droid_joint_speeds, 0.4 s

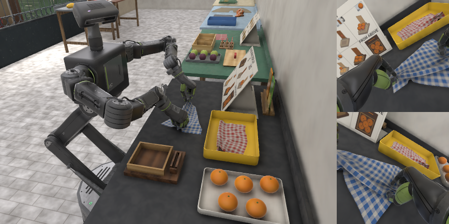R joints 87 29 -103 119 -139 68 -79, 440 -5 13, -2 21 -98, 100 9 0, 12, tips 16 26 123, 16 63 123, 6 43 70, -10 40 62, -21 40 55. L joints 85 62 -92 134 47 -72 88, 425 182 60, 2 -17 -98, -99 -11 0, 0, tips 16 -37 123, 17 -50 123, 7 -45 63, -10 -43 56, -22 -42 51. Torso joints 327. Base. Camera 753 -1001 711, -30 81 -51, 94 34 -2

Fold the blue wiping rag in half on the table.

[0.00, 0.00, 0.00, 0.01, -0.02, 0.01, 0.01, 1.00, 0.001, 0.018, -0.002, 0.001, -0.016, -0.003, 0.000, 0.000, -0.010, 0.000, 0.000, -0.007, -0.003, 0.003, -0.005, 0.00, 0.00, 0.00, 0.00, 0.00, 0.00, 0.01, 1.00, 0.000, 0.000, 0.000, 0.000, 0.000, 0.000, 0.000, 0.000, 0.000, 0.000, 0.000, 0.000, 0.000, 0.000, 0.000, 0.000, 0.000, 0.000, 0.000]
